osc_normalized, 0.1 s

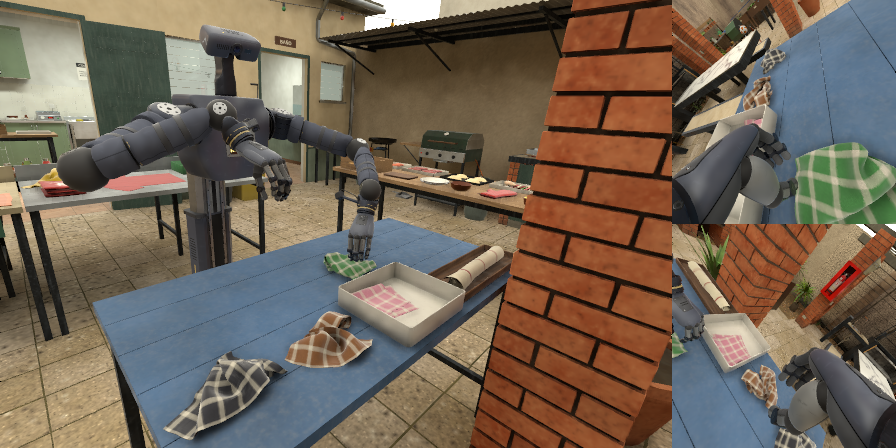R 496 -193 324, 13 4 -99, 95 28 14, 37, tips 15 21 124, 21 73 125, 4 73 125, -13 73 121, -27 76 109. L 540 119 78, -2 5 -100, -36 93 5, 27, tips 15 -26 124, 21 -68 125, 4 -68 125, -12 -68 121, -27 -71 109. Base. Camera 1105 -740 529, -57 75 -32, 79 62 4

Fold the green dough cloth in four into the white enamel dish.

[0.000, 0.000, 0.000, 0.000, 0.000, 0.000, 0.22, 0.000, 0.000, 0.000, 0.000, 0.000, 0.000, 0.000, 0.000, 0.000, 0.000, 0.000, 0.000, 0.000, 0.000, 0.000, -0.005, -0.029, -0.027, 0.005, -0.003, -0.080, 0.44, 0.000, 0.000, 0.000, 0.000, 0.000, 0.000, 0.000, 0.000, 0.000, 0.000, 0.000, 0.000, 0.000, 0.000, 0.000, 0.000, 0.000, 0.000]
